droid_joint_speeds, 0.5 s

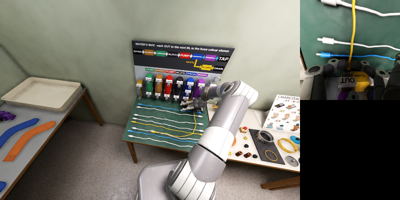R joints 49 67 21 76 -22 40 -121, 640 -353 813, 20 10 -97, 18 97 14, 7, tips 0 -18 158, 30 126 155, 0 12 160, -30 125 157. Torso joints 843. Base. Head -8 48. Camera 18 145 1711, 66 -9 -74, -14 -99 0

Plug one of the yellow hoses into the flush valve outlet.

[0.10, -0.11, 0.00, 0.40, 0.21, -0.68, 0.38, 0.85, 0.000, -0.023, 0.003, 0.000, -0.002, 0.002, 0.000, 0.028, 0.005, 0.000, -0.002, 0.003, 0.000, 0.000, 0.000, 0.000, 0.00, 0.00]
